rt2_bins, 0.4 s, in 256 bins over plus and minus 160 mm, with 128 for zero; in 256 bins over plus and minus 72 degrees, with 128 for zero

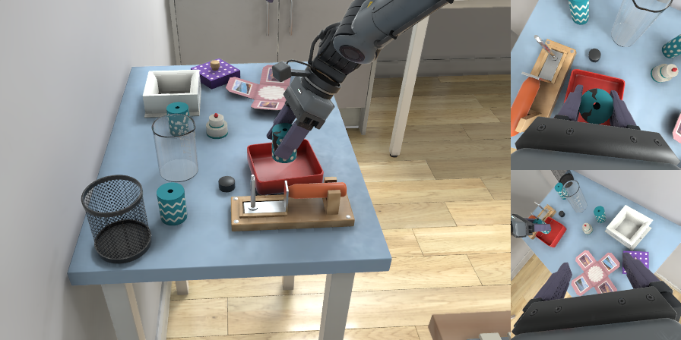R 426 -42 238, 30 51 -80, 77 -63 -12, 94. L 387 311 77, 51 9 -86, 18 -98 0, 47. Base. Camera 467 1075 612, -3 -79 -62, -100 5 -1

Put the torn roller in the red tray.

0 128 128 128 128 128 128 0 128 128 102 129 127 128 139 128 128 128
